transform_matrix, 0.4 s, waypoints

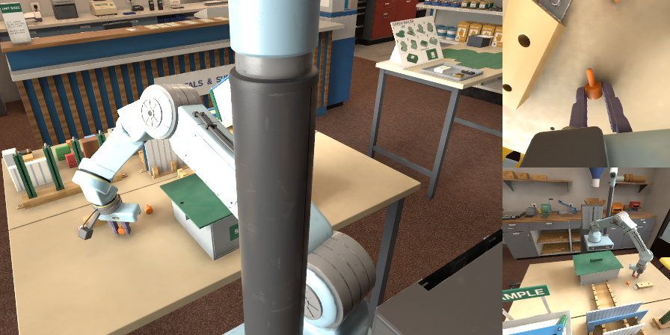R 651 212 17, 13 -12 -98, -64 -77 0, 22. Base. Camera -238 309 661, 74 -45 -50, -53 -85 -3
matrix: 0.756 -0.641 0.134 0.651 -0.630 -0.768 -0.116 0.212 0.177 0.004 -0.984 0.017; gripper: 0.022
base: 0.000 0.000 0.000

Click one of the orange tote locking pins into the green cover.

matrix: 0.756 -0.641 0.133 0.651 -0.630 -0.768 -0.116 0.212 0.177 0.004 -0.984 0.017; gripper: 0.000
